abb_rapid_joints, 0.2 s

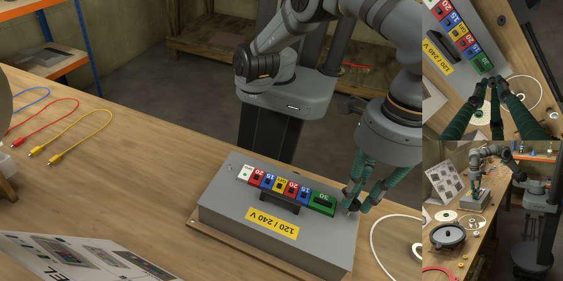R joints 5 -53 34 65 -29 97 -81, 505 301 963, 1 1 -100, -99 -16 -1, 24. Torso joints 661. Camera 933 198 1401, -68 -32 -66, -45 89 3
MoveAbsJ [5.4,-52.9,33.7,64.6,-29.4,97.1,-81.1], vmax, fine, tool0;
g_MoveTo 23.6;
Set_torso [660.8];

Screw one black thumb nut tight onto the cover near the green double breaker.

MoveAbsJ [5.7,-53.1,33.9,64.9,-29.2,96.7,-80.9], vmax, fine, tool0;
g_MoveTo 13.4;
